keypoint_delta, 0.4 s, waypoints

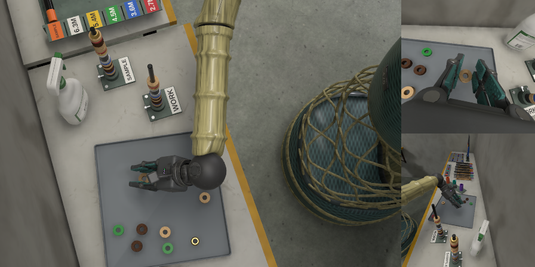R -121 1268 197, -71 71 5, 8 1 100, 29. Camera 1371, 2 97 24, 100 -2 0

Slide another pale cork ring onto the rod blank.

R510356580502501530498501473
